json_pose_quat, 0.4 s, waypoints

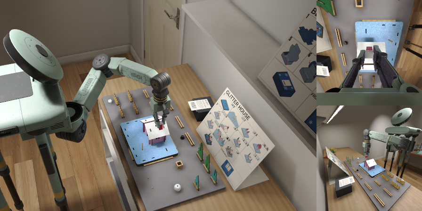R 640 -61 197, 1 -2 -100, -100 1 -1, 21. Base. Camera 173 -1180 1405, 28 69 -67, 93 -36 2
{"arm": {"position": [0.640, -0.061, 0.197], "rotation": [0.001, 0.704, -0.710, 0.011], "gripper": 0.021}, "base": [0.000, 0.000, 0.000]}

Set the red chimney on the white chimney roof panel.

{"arm": {"position": [0.633, -0.033, 0.193], "gripper": 0.011}}
